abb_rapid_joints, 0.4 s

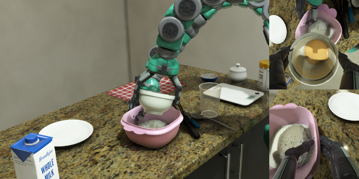R joints 4 7 8 28 40 13 -9, 638 -113 59, 36 55 -75, 83 -55 0, 0, tips 0 -7 145, 12 9 147, -12 8 146. L joints -9 3 -12 22 28 22 11, 554 -4 180, 24 -12 -96, -97 -7 -24, 107, tips 0 64 146, 12 -59 147, -12 -60 146. Camera 466 953 582, 15 -92 -36, -99 -14 -5
T_ROB_R: MoveAbsJ [4.0,7.1,7.7,27.7,40.1,12.6,-8.6], vmax, fine, tool0;
T_ROB_R: g_MoveTo 0.0;
T_ROB_R: Set_thumb [0.0,-7.2,145.2];
T_ROB_R: Set_index [11.5,8.8,146.8];
T_ROB_R: Set_middle [-11.5,7.7,146.4];
T_ROB_L: MoveAbsJ [-9.0,3.1,-11.7,22.1,28.1,22.5,11.4], vmax, fine, tool0;
T_ROB_L: g_MoveTo 106.5;
T_ROB_L: Set_thumb [0.0,64.1,145.6];
T_ROB_L: Set_index [11.5,-59.4,146.6];
T_ROB_L: Set_middle [-11.5,-59.7,146.2];

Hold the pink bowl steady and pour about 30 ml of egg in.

T_ROB_R: g_MoveTo 0.1;
T_ROB_R: Set_thumb [0.0,3.4,140.1];
T_ROB_R: Set_index [11.5,-0.1,142.9];
T_ROB_R: Set_middle [-11.5,0.7,143.4];
T_ROB_L: MoveAbsJ [-7.5,5.9,-13.4,19.2,22.5,22.9,3.5], vmax, fine, tool0;
T_ROB_L: g_MoveTo 91.5;
T_ROB_L: Set_thumb [0.0,52.2,147.8];
T_ROB_L: Set_index [11.5,-49.8,147.9];
T_ROB_L: Set_middle [-11.5,-50.7,147.7];
